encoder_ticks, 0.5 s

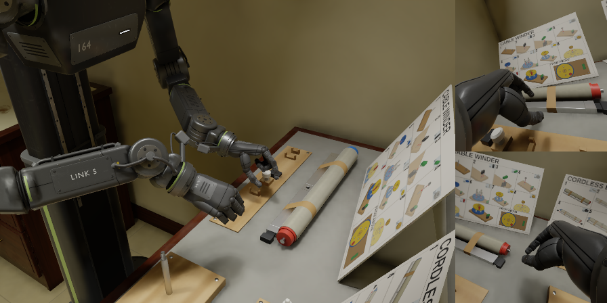R joints 19 42 -56 115 5 -46 84, 464 -74 129, 15 50 -85, 99 -7 13, 0, tips 13 31 104, 13 48 106, 5 37 62, -8 34 55, -18 33 50. L joints -11 21 -38 105 120 48 -70, 438 121 70, 60 -21 -77, -75 -48 -46, 19, tips 12 -17 104, 13 -61 105, 6 -36 62, -8 -34 55, -18 -32 50. Torso joints 832. Base. Camera 792 -622 639, -45 73 -51, 86 50 -4
2269,2529,1414,3353,2107,1529,3002,0,13,31,104,13,48,106,5,37,62,-8,34,55,-18,33,50,1920,2291,1617,3243,3410,2595,1249,19,12,-17,104,13,-61,105,6,-36,62,-8,-34,55,-18,-32,50,832,0,0,2048

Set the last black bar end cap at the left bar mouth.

2315,2381,1363,3071,2175,1648,2947,0,13,31,104,13,49,106,5,37,62,-8,34,55,-18,33,50,1828,2399,1745,3324,3626,2556,1400,19,12,-17,104,13,-61,105,6,-36,61,-8,-34,55,-18,-32,50,832,0,0,2048
